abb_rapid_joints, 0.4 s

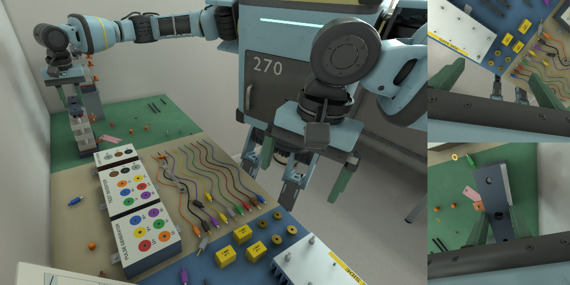R joints 74 69 -61 73 80 -91 -69, 455 -582 189, 0 -1 -100, 94 -35 0, 36. L joints 95 44 -78 117 -90 99 -107, 393 179 268, 0 0 -100, 0 -100 0, 110. Torso joints 506. Base. Camera 712 235 529, -66 -50 -56, -63 78 4
T_ROB_R: MoveAbsJ [73.8,69.3,-61.2,72.5,79.7,-90.9,-68.9], vmax, fine, tool0;
T_ROB_R: g_MoveTo 35.8;
T_ROB_L: MoveAbsJ [94.6,43.7,-78.2,117.0,-90.2,98.8,-107.2], vmax, fine, tool0;
T_ROB_L: g_MoveTo 110.0;
Set_torso [506.4];
Set_base [0.0,0.0,0.0];

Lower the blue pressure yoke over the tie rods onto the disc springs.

T_ROB_R: MoveAbsJ [72.5,69.1,-61.4,72.2,79.6,-89.5,-69.0], vmax, fine, tool0;
T_ROB_R: g_MoveTo 0.0;
T_ROB_L: MoveAbsJ [94.6,43.8,-78.2,117.0,-90.2,98.8,-107.2], vmax, fine, tool0;
